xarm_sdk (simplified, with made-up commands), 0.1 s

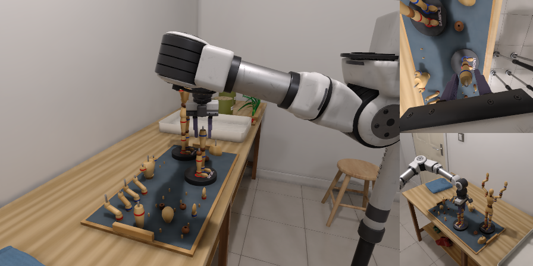R 654 -269 183, -3 -2 -100, -96 -26 3, 37. Base. Camera 395 523 486, 30 -89 -34, -94 -33 1
arm.set_servo_cartesian([654.3, -268.9, 182.5, 178.0, -0.7, -74.6])
arm.set_gripper_position(287)
base.move(0.0, 0.0, 0.0)

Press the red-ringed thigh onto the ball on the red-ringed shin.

arm.set_servo_cartesian([654.3, -268.9, 217.5, 178.1, -0.7, -74.6])
